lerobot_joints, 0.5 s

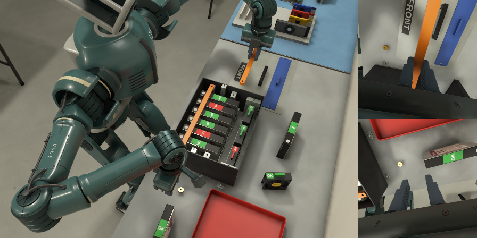R joints 120 73 -107 125 -76 95 -128, 347 -299 192, 0 0 -100, 0 -100 0, 32. L joints 105 66 -97 111 -82 94 -46, 416 307 173, 0 -1 -100, 100 -1 0, 15. Torso joints 367. Base. Camera 514 -627 1017, -23 54 -81, 92 39 -1
{"right_j1.pos": 119.6, "right_j2.pos": 73.3, "right_j3.pos": -106.7, "right_j4.pos": 125.4, "right_j5.pos": -76.5, "right_j6.pos": 94.8, "right_j7.pos": -128.3, "right_grip.pos": 29, "left_j1.pos": 104.7, "left_j2.pos": 66.2, "left_j3.pos": -96.8, "left_j4.pos": 110.8, "left_j5.pos": -81.8, "left_j6.pos": 93.7, "left_j7.pos": -46.2, "left_grip.pos": 14, "t1.pos": 367.5, "forward.pos": 0.0, "left.pos": 0.0, "turn_left.pos": 0.0}

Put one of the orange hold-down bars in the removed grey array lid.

{"right_j1.pos": 119.6, "right_j2.pos": 73.4, "right_j3.pos": -106.8, "right_j4.pos": 125.5, "right_j5.pos": -76.5, "right_j6.pos": 94.8, "right_j7.pos": -128.3, "right_grip.pos": 29, "left_j1.pos": 94.1, "left_j2.pos": 71.9, "left_j3.pos": -105.3, "left_j4.pos": 105.9, "left_j5.pos": -92.2, "left_j6.pos": 78.5, "left_j7.pos": -56.7, "left_grip.pos": 0, "t1.pos": 367.8, "forward.pos": 0.1, "left.pos": 0.1, "turn_left.pos": 0.0}
